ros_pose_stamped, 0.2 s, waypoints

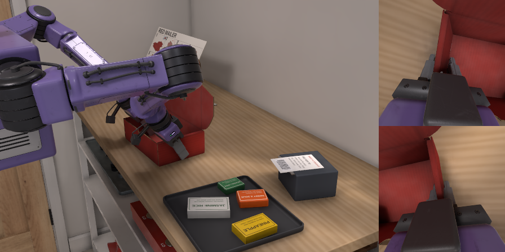R 519 -30 23, 48 -1 -88, -4 -100 -1, 14. L 528 199 22, 49 -1 -87, -3 -100 -1, 36. Base. Camera -73 -1025 596, 49 78 -39, 84 -54 -3
right_pose: {position: {x: 0.5194, y: -0.0298, z: 0.0229}, orientation: {x: 0.968, y: -0.020, z: 0.249, w: 0.002}}
right_gripper: {position: 0.0136}
left_pose: {position: {x: 0.5283, y: 0.1991, z: 0.0217}, orientation: {x: 0.967, y: -0.014, z: 0.255, w: 0.001}}
left_gripper: {position: 0.0362}
base: {forward: 0.0000, left: 0.0000, turn_left: 0.000}

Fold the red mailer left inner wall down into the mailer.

right_pose: {position: {x: 0.5212, y: -0.0295, z: 0.0192}, orientation: {x: 0.966, y: -0.020, z: 0.257, w: 0.004}}
right_gripper: {position: 0.0100}
left_pose: {position: {x: 0.5297, y: 0.2015, z: 0.0189}, orientation: {x: 0.965, y: -0.013, z: 0.261, w: 0.003}}
left_gripper: {position: 0.0332}
base: {forward: -0.0001, left: 0.0000, turn_left: -0.001}
